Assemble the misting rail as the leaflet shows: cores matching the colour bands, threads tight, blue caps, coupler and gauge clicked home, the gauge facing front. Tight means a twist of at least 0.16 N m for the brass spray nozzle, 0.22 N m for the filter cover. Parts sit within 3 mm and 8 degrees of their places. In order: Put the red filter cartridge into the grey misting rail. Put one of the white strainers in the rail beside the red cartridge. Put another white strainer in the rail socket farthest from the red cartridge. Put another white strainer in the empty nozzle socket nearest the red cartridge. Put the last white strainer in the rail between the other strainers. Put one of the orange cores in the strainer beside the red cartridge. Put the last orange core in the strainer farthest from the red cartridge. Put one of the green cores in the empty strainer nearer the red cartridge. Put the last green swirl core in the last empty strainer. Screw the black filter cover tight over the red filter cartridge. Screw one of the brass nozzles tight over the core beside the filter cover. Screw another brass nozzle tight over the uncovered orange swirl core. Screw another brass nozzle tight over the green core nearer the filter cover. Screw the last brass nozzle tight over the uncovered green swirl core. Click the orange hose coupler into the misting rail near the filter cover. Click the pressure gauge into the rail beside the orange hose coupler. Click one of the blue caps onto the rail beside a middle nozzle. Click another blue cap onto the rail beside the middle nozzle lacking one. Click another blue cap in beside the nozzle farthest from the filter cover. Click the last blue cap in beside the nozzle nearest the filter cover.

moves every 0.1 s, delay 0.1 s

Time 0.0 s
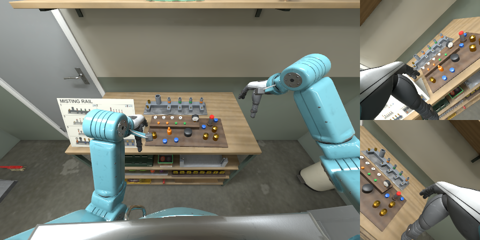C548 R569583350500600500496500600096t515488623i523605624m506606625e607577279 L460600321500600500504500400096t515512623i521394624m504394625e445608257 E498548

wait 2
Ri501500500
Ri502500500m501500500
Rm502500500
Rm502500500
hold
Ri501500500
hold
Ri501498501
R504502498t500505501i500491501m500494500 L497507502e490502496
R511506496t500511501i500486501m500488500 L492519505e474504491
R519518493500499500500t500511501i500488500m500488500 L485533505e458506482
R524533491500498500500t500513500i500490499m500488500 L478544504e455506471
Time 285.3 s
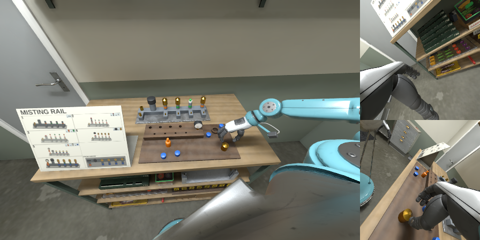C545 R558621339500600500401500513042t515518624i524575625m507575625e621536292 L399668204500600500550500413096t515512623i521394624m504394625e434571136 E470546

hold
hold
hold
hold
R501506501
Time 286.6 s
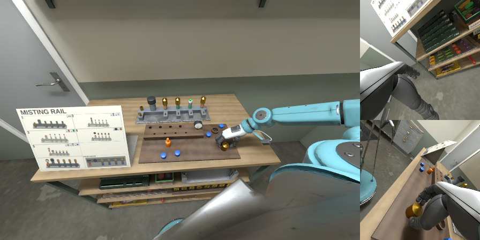C545 R558632339500600500401500512042t515518624i524575625m507575625e618539298 L399668204500600500550500413096t515512623i521394624m504394625e434571136 E470546

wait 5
Rt500505500i500495500m500495500
R499499500500499500500
Rm500495500
R500500500500500500500t500504500i500495500m500495500
Rt500503500m500495500
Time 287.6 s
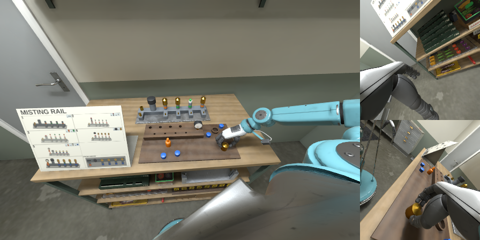C545 R557632339500600500401500511033t515522624i524571625m507571625e618539298 L399668204500600500550500413096t515512623i521394624m504394625e434571136 E470546

Rt500504500i500495500m500495500
R500500500t500499500i500498500m500499500
R500498500500499500500t500505499m500497499
R501488501500495500500t501511498i499496499m500495498
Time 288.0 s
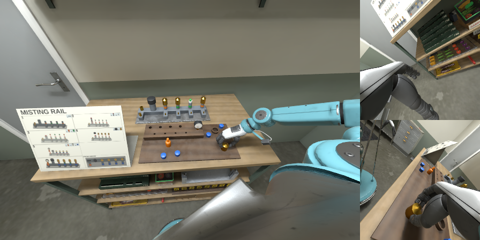C545 R558632339500600500401500512029t515523625i524567625m507568626e618539298 L399668204500600500550500413096t515512623i521394624m504394625e434571136 E470546

R501475503500489500500t501517496i498494498m499493497
R502463506500479500500i498493498
R504457510500470500500t501516496i499492498m499491497
R506456513500465500500m500491497
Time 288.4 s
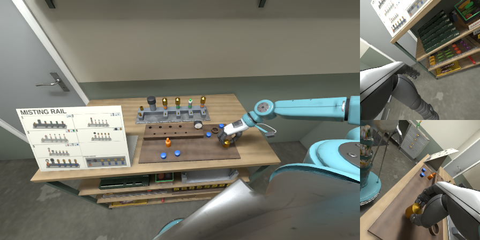C545 R558623340500600500400500495027t515525624i524567625m506567625e618538297 L399668205500600500550500413096t515512623i521394624m504394625e434571136 E470546

R507458515500464500500
R508461518500466499500i499492498
R508465520499469499500
R507479517499478499500
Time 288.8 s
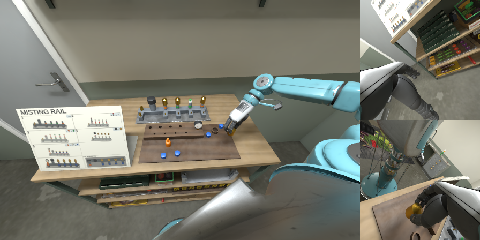C545 R561605347500600501415500448026t515525624i524567625m506566625e614539304 L399668204500600500550500413096t515512623i521394624m504394625e434571136 E470546

R505494512500487500500
R503501506500494500500
hold
hold
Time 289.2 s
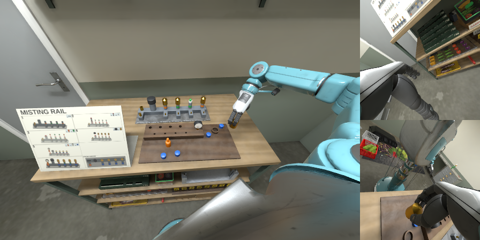C545 R564600352499600500429500430026t515525624i524566625m506566625e609540310 L399668204500600500550500413096t515512623i521394624m504394625e434571136 E470546

R499500500 B501499501
B508497508
B521493520
B535488534
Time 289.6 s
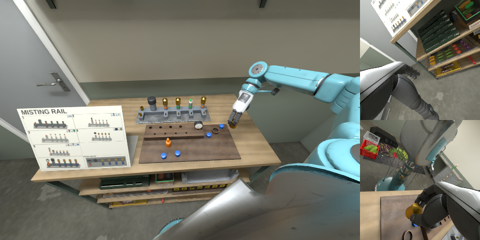C545 R563600352500600500429500430026t515525624i524566625m506566625e609540312 L399668205500600500550500413096t515512623i521394624m504394625e434571136 E470546

B546484544
B552483549
B553483549
B548485545
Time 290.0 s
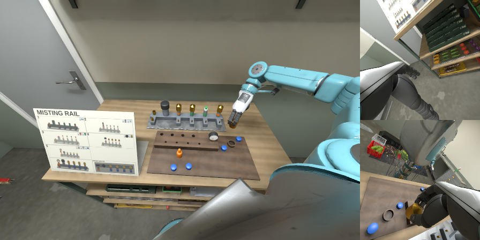C546 R563601352500600500429500430026t515525624i524566625m506566625e609540311 L399668204500600500550500413096t515512623i521394624m504394625e434571135 E470546

B538488536
B524492524
B509497510
hold
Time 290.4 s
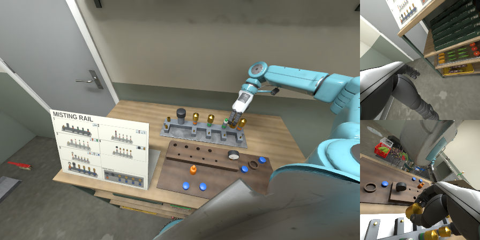C546 R563601352500600499429500430026t515525624i524566625m506566625e609540311 L399668204500600500550500413096t515512623i521394624m504394625e435571135 E470546

hold
hold
hold
hold
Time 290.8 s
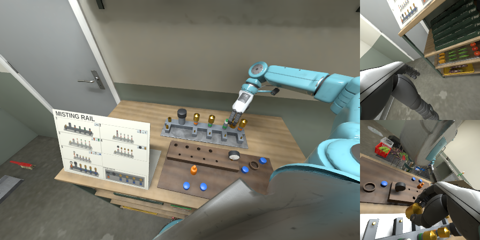C545 R563600352500600500429500430026t515525624i524566625m506566625e609540311 L399668205500600500550500413096t515512623i521394624m504394625e434571136 E470546

hold
R500487502500494500500
R500476508500487500500
R500474519500479500500
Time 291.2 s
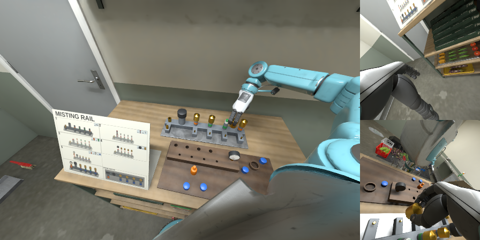C545 R563599352500600500431500428026t515525624i524566625m506566625e609540311 L399668205500600500550500413096t515512623i521394624m504394625e434571136 E470546

R501482528500473500500
R501499534500469499500
R501517534500468499500
R500528523500473499500
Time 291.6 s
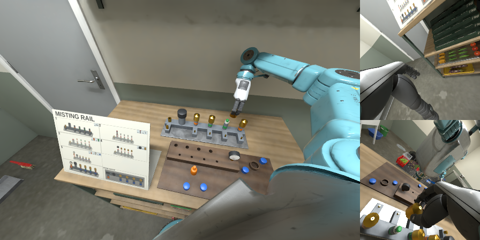C545 R564591361499600500456500410026t515525624i524566625m506566625e596541323 L399668205500600500550500413096t515512623i521394624m504394625e434571136 E470546

R500529512501481499500
R501521504501490499500
R500511501
R500504501
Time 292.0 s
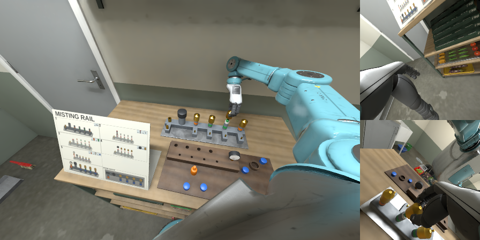C545 R564603369500600500489500401026t515525624i524566625m506566625e585545330 L399668204500600500550500413096t515512623i521394624m504394625e434571136 E470546

hold
R500500500
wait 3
R500500499
hold
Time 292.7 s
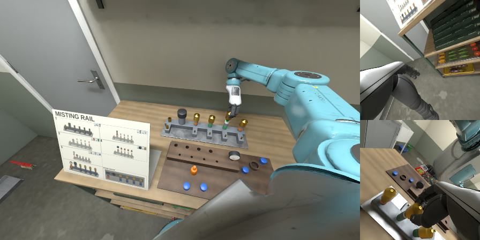C545 R564604369500600500489500401026t515525624i524566625m506566625e585546330 L399668204500600500550500413096t515512623i521394624m504394625e434571136 E470546

R500500499
hold
hold
R500502499
R500505497499500501500t501515496m500493498
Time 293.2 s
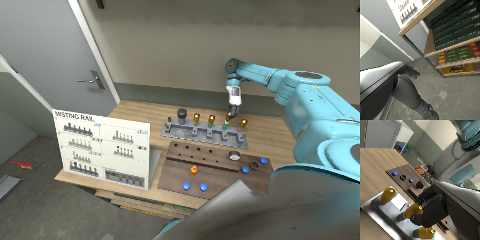C545 R564604369500600500489500401026t515525624i524566625m506566625e585546330 L399668204500600500550500413096t515512623i521394624m504394625e434571136 E470546

R500508498
R500509499
R499509500
R500510500e498500501
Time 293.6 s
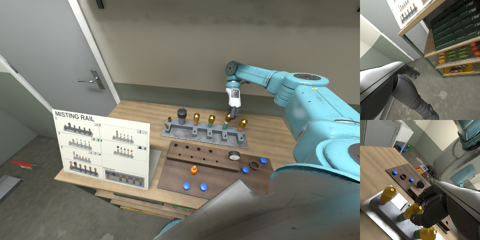C545 R564606368499600499489499401026t515525624i524566625m506567626e585547330 L399668204500600500550500413096t515512623i521394624m504394625e434571136 E470546

R500510500
R500509500
R500507500
R500504500
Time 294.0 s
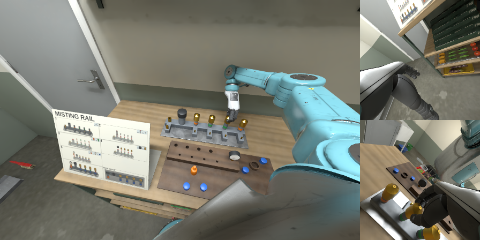C545 R564610368499600499489499401026t515525624i524567625m506567626e584547330 L399668204500600500550500413096t515512623i521394624m504394625e434571135 E470546

R500502500
hold
hold
R500501500t502522494i498489497m500490496
R500502500500502500500t502523493m500489496
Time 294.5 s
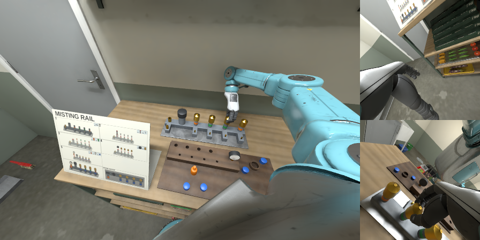C545 R564612368499600499489499401026t515525624i524566625m506566625e584548330 L399668204500600500550500413096t515512623i521394624m504394625e434571135 E470546

R500502500500513500500t502524493i498488497m500488496
R500502500501527500500
R500502500501543500500
R500502500500555500500
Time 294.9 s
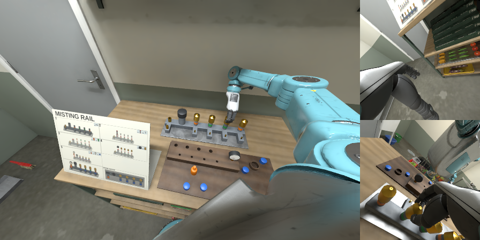C545 R564612368499600500464500407025t514525624i524565625m507566625e586548329 L399668204500600500550500413096t515512623i521394624m504394625e434571136 E470546

R500502501500560500500
R500501501500561500500
R500501501500561501500
R501501501500560501500t505524493m499489496
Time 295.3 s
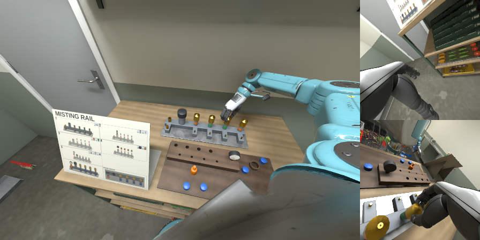C545 R564612369500600500410501456025t514525624i524565625m507566625e602546318 L399668205500600500550500413096t515512623i521394624m504394625e434571136 E470546

R501501501500556501500
R501502501501551500500
R501501500501545500500
R501501500501537501500e511490483
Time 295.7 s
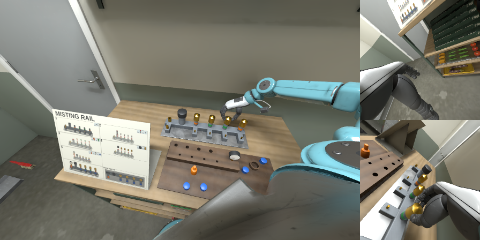C545 R564612369501600500409501541025t515525624i524566625m506566625e615538303 L399668205500600500550500413096t515512623i521394624m504394625e434571136 E470546

R501501500500531501500
R501501500500529501500
R500501500500529500500
R500501500500530500500
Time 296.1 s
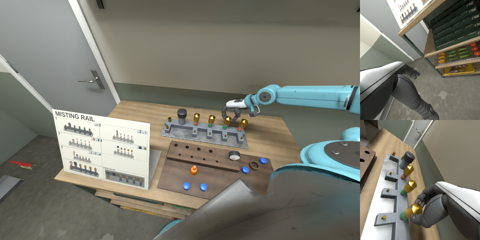C545 R564613369500600500437500577025t515525624i524566625m506566625e618535298 L399668205500600500550500413096t515512623i521394624m504394625e434571136 E470546

R500501500500530500500
R500501500500530500500
R500501500500534500500
R500501500500544500500
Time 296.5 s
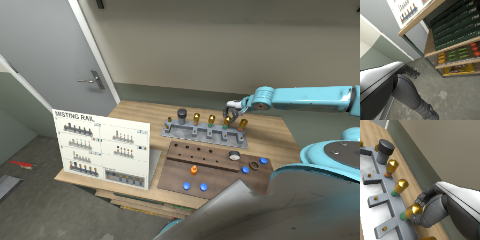C545 R564613369500600500475500597025t515525624i524566625m506566625e618535298 L399668205500600500550500413096t515512623i521394624m504394625e434571136 E470546

R501501500500553500500
R501501500500558499500
R501501500500560499500
R500501500500561499500e466520539
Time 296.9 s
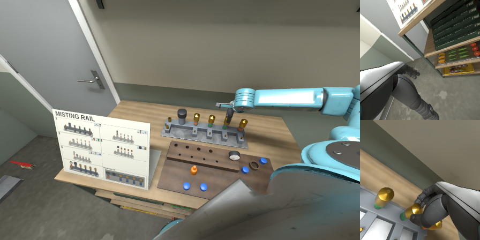C545 R564613369500600500549500587025t515525624i524566625m506566625e612541307 L399668205500600500550500413096t515512623i521394624m504394625e434571136 E470546

R500500500500561499500
R500500500499561499500
R500500500499561500500
R500500500499561500500e467509522
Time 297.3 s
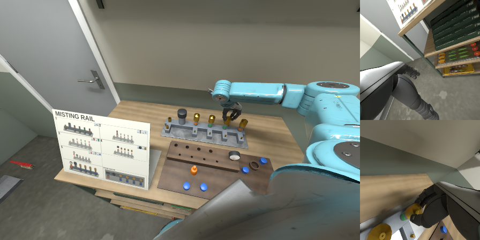C545 R564613369500600500596500529025t515525624i524565625m506566625e598548321 L399668205500600500550500413096t515512623i521394624m504394625e434571136 E470546

R500500500499555499500e472499518
R500500500499534499500
R500500500500513500500
hold
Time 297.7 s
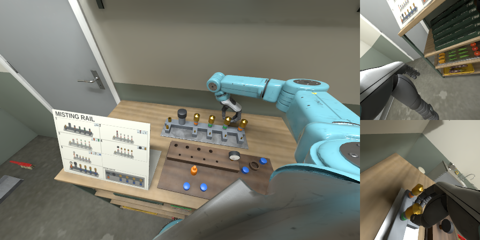C545 R564613368501600500591499458025t515525624i524565625m506566625e587550328 L399668204500600500550500413096t515512623i521394624m504394625e434571136 E470546

hold
Rt503517495i498492497m500493497
R500500500499499500500t501505499i499498499m500498499
R500500500500497500500t500499500i500501500m500501500
R500500500500491500500t500499500i500501500m500501500
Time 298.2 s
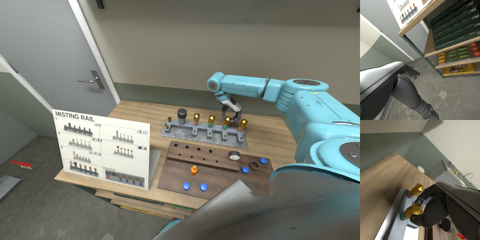C545 R564613368500600499590499457026t515525624i524566625m506566625e587550328 L399668205500600500550500413096t515512623i521394624m504394625e434571136 E470546

R501500501500471500500t500498500i500502500m500502500
R501500501500451500500t500498500i500502500m500502500
R500500500500442500500t499495500i500507500m500507500
R500500500500440500500t500495500i500506500m500506500
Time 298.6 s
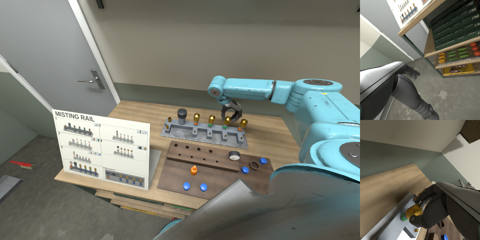C545 R564613369501600500600499506032t515522624i524569625m506569626e592549325 L399668204500600500550500413096t515512623i521394624m504394625e434571136 E470546

R500500501500439500500t500497500m500504500
R500500500500439500500t500501500i500501500
R499500500500440501500
R499500500500441501500
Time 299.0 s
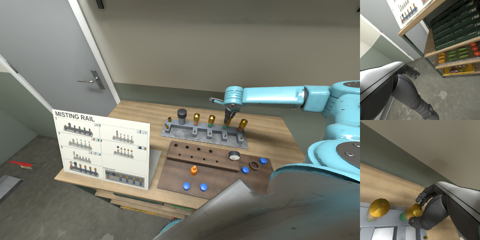C545 R564613369501600500559499581040t515519625i524574625m506574626e607544313 L399668205500600500550500413096t515512623i521394624m504394625e434571136 E470546

R500500500500444500500t500501500
R501500500500448501500e518489472
R501500501500455501500
R500499502500464501500
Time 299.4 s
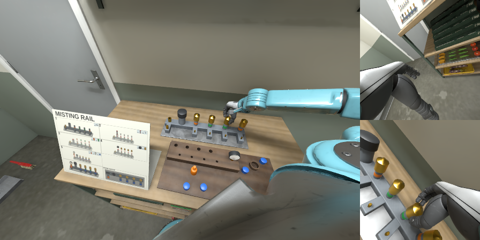C545 R564613368501600500484500599039t515520625i524574625m506574626e617537300 L399668204500600500550500413096t515512623i521394624m504394625e434571136 E470546

R500499502500469501500
R500500501500471501500
R501500501500471501500
R501500501500471500500
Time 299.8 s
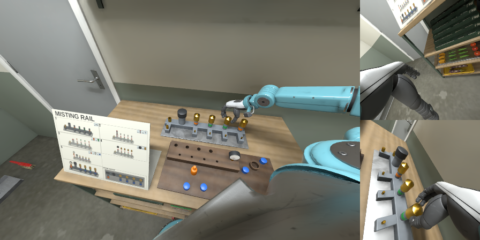C545 R564613369501600500442500581039t515520625i524574625m506574626e618535297 L399667204500600500550500413096t515512623i521394624m504394625e434571135 E470546

R499499501500470500500
R499500500500470500500
R499500500500466500500
R499500500500458500500
